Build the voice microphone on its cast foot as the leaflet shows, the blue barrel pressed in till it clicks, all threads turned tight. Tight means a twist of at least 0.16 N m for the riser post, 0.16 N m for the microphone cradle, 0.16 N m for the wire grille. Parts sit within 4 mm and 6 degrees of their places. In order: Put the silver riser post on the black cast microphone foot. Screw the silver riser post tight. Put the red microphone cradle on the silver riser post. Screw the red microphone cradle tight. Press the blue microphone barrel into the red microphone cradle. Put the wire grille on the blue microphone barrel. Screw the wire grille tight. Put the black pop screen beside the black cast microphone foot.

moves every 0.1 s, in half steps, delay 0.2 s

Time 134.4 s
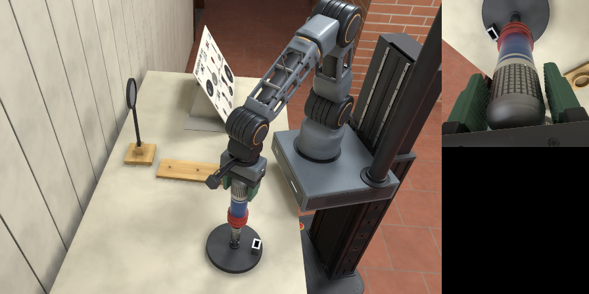C542 R516670399500600500412500547056e569586456

R500500500500392500500
R500500500500392500500
R500500500500392503500
R500500500499392502500
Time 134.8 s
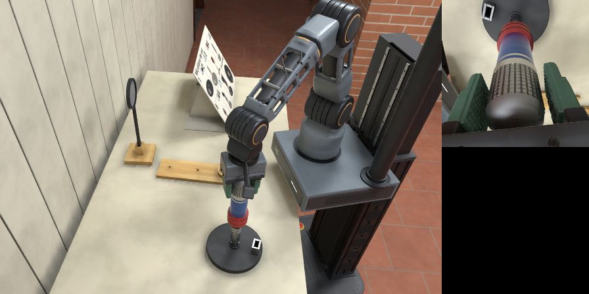C542 R516670399500600500405500468056e569586456

R502498501500392500500
R499500502500394500500
R500500500499394502500
R500500500499416502500
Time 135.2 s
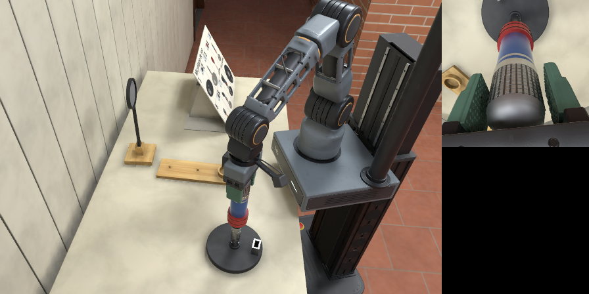C542 R516670400500600500459500409056e569586456

R500500500500460500500
R500500500500490500500
hold
R500500500500500500460
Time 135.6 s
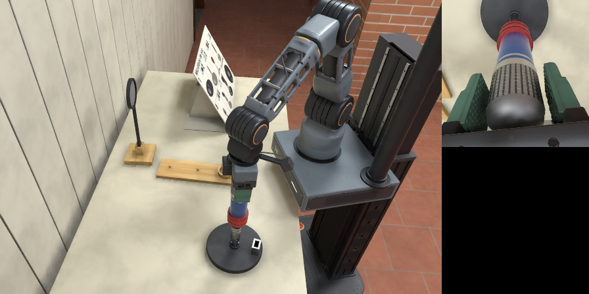C542 R516670399500600500506500400056e569586456

R500500500500500500460
R500500500500500500460
hold
R500500500500502500460
R500500500500502500460
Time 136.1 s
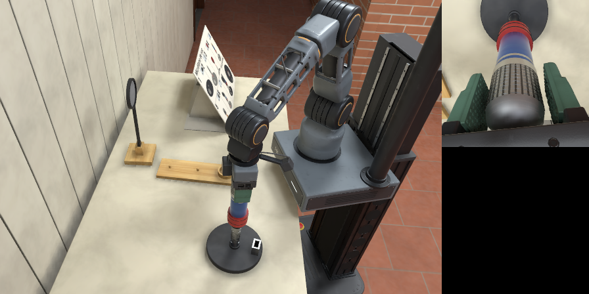C542 R516670399500600500506500400052e569586456

R500500500500500500490
R500500500500500500490
R500500500500522500490
R500500500500564500500
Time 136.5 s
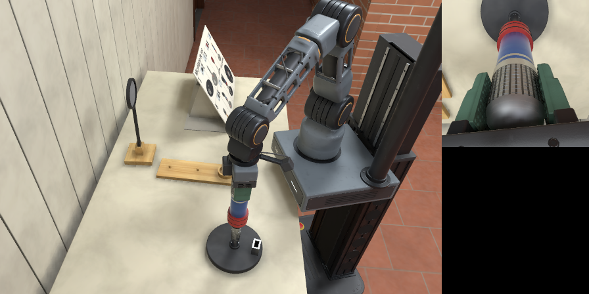C542 R516670399500600500505500400045e569586456

R500500500500592500500
R500500500500600500500
R500500500501602498500
R500500500501602498500
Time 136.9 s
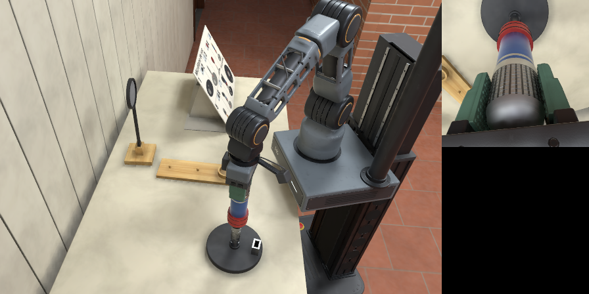C542 R516670399500600500457500410045e569586456

R500500500500602500500
R500502500498602499500
R500502500498602499500
R500504500498602499500
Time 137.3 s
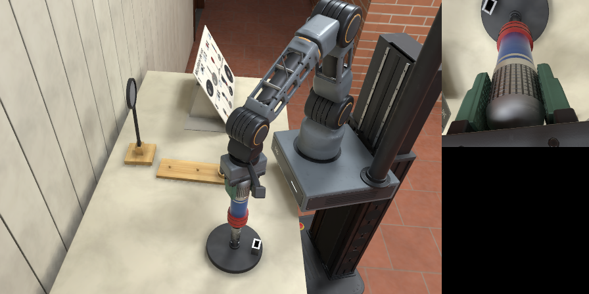C542 R516670399500600501406500466045e569586456

R500506500498602499500
R500506500498602499500
R500508500498602499500
R500508500500602500500
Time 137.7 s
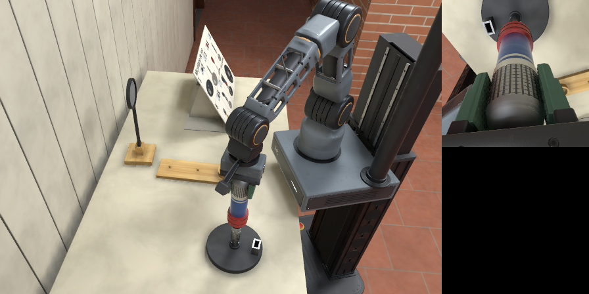C542 R516670400500600500409500541045e569586456

R500510500500602500500
R500510500498602499500
R500510500498602499500
R500510500500602497500
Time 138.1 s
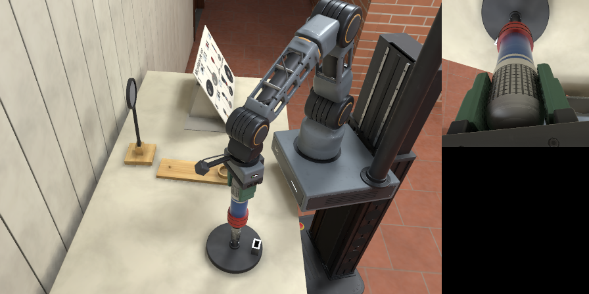C542 R516670400500600500463499593045e569586456

R500510500500580497500
R500510500500540500500
R500510500500512500500
hold
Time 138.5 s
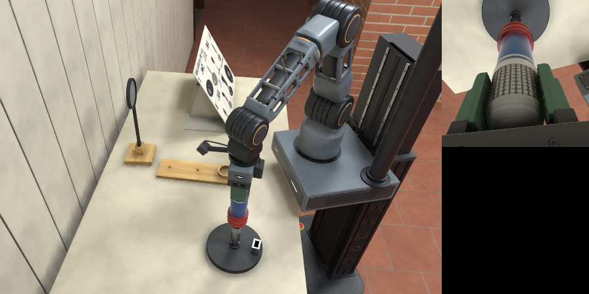C542 R516670400500600500525500597045e569586456

hold
R500504500
R500500500498502499518
hold
R500498500
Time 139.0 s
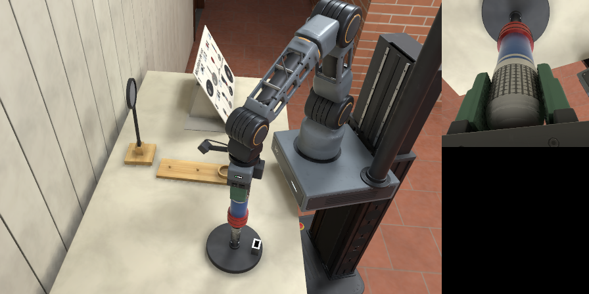C542 R516670399500600500526500596045e569586456

hold
R500500500500500500500
hold
hold
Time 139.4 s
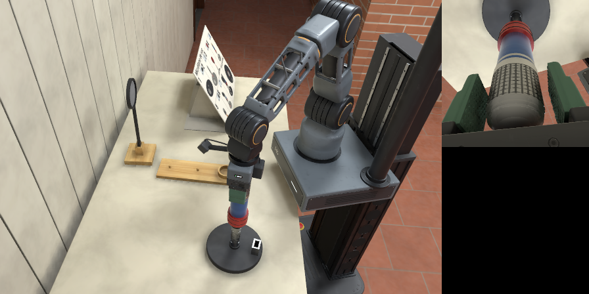C542 R516670399500600500527500596063e569586456

hold
R500488500
R500474500
R500456500
R499442502
R498434506499498502500
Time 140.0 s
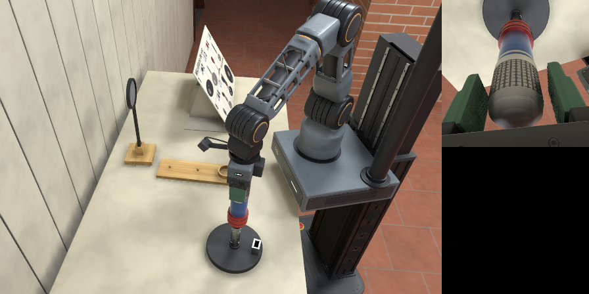C542 R516668399500600500527500596063e570586457

R498436516499496504487
R498448543497492508500
R497462570496490509500
R496480592496488512500
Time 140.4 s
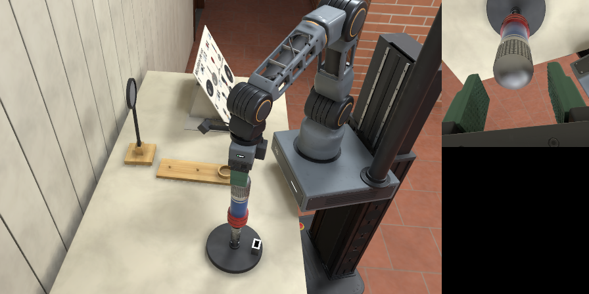C542 R516654401499600499526501597063e573584461

R496494602496488512500
R495500606496488512500
R497502608499488512500
R494504608499488512500
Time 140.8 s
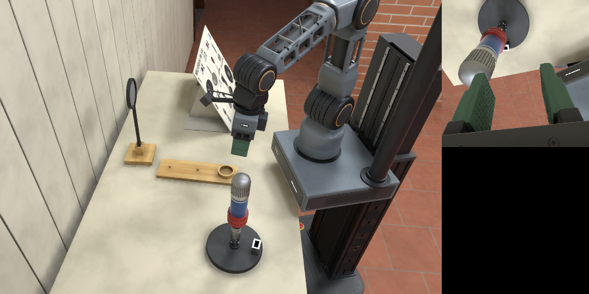C542 R516649420491599495517507598050e584581474

R491506606498488513500
R485510604499488514500
R479516604499488514500
R470526600498488516500
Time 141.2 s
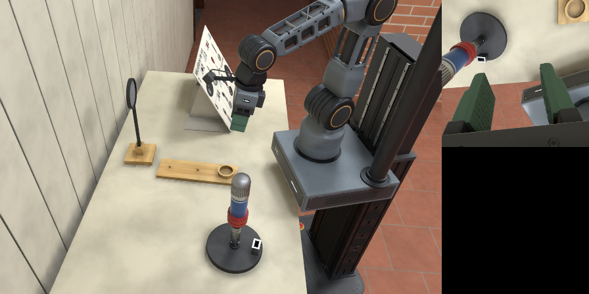C542 R515650443482598491507510599050e599582482

R464534595498488516500
R457542588501488516500
R449550582501488516500
R442558571501488516500
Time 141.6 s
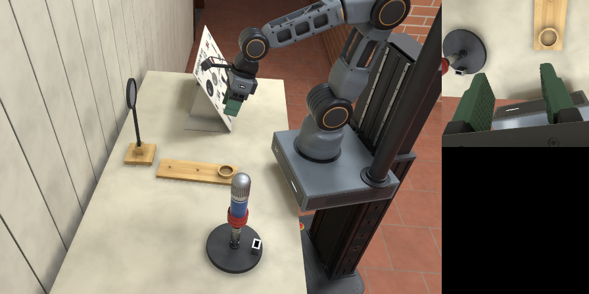C542 R509655464473595486496513599050e604583478

R438564563501488516500
R434568555501488516500
R432570551501490516500
R431572546502490514500
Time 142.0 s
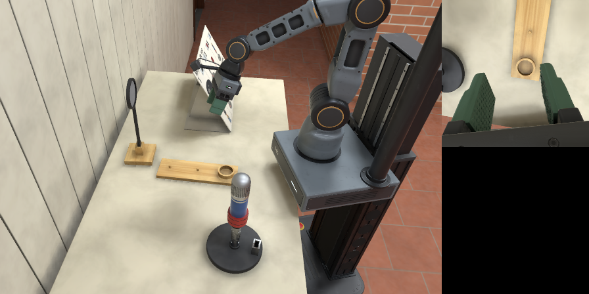C542 R498667480464592483484512598050e590581476

R430574543502490514500
R429574542502490514500
R430574540502492514500
R430576540502492514500
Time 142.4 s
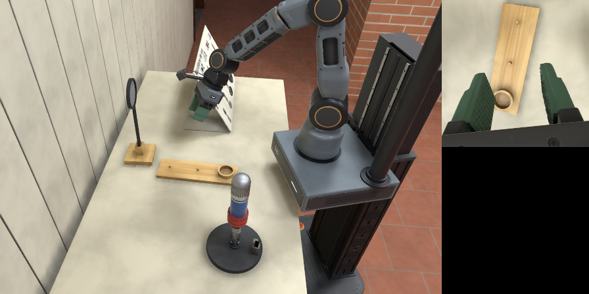C542 R483682490456587479475510596050e567584482

R430574540501490516500
R428572539501490516500
R429570534502492514500
R428562523502492514500
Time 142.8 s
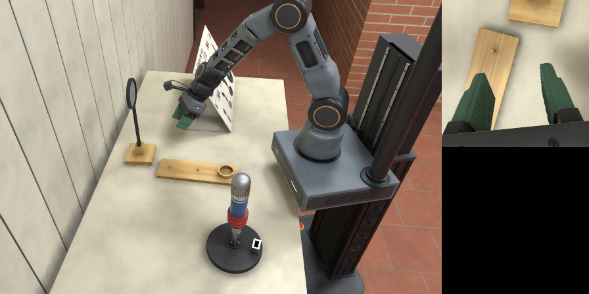C542 R468698499448582476467506594050e547594491

R427548510500492513500
R443530500500494510500
R463516492501498506500
R482506491
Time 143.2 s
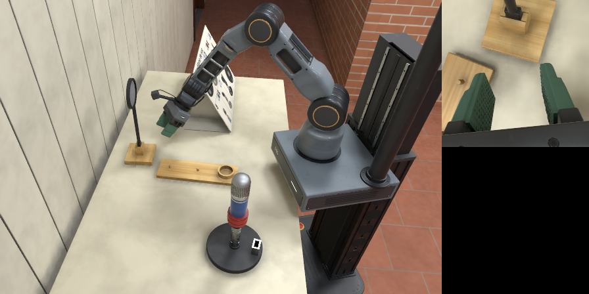C542 R452710504442577473460502592050e532608497

hold
hold
hold
R490500497
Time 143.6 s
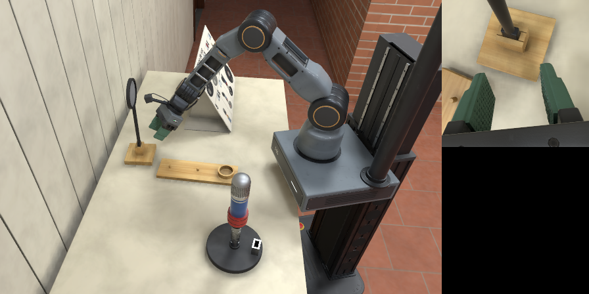C542 R447712503440575473459500591050e529611497

R479500492
R468502483502498501500
R458504479
R456504479
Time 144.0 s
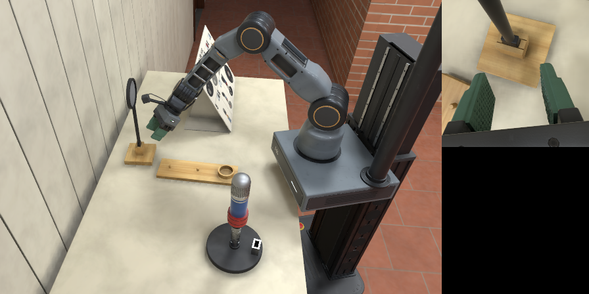C542 R444712502440575473459500591050e528612496

R459504482
R469502484
R478500489
hold
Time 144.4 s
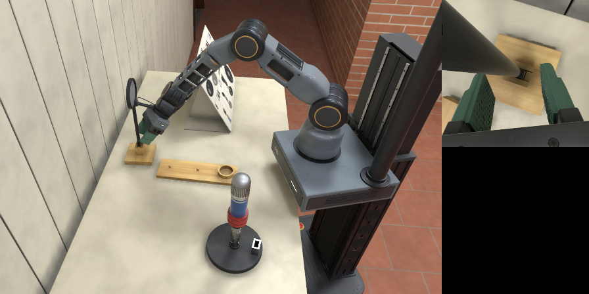C542 R435713498440576473458500591050e524617494

hold
R500500500
R500500500499500502460
R500502500499500502460
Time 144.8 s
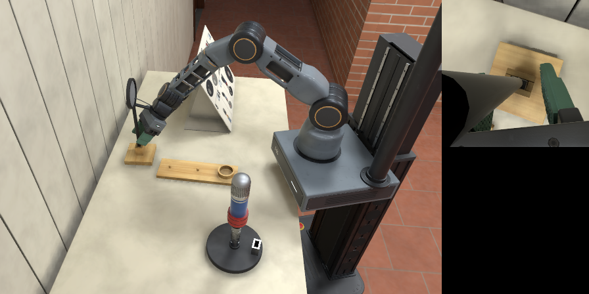C542 R433713497440575473458500591050e523618493

R500500500500500500460
R500500500
hold
R500500500500500500460
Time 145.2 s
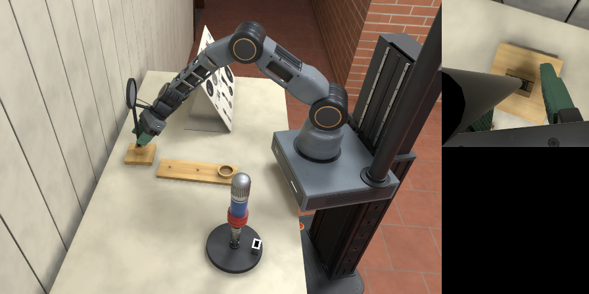C542 R433713497440575473458500591048e523618493

R500500500500500500465
hold
hold
hold
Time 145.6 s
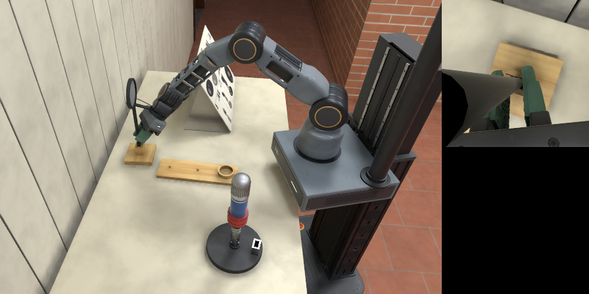C542 R433713497440575473458500591013e523618493

hold
hold
R500488500
R500474500
R500452500
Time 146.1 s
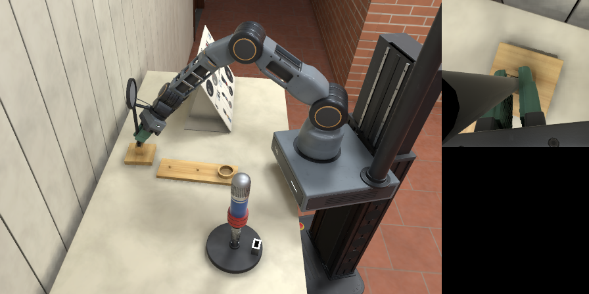C542 R433713497440575473458500591011e523618493

R499434502
R499418502500502500500
R498408499
R498398499
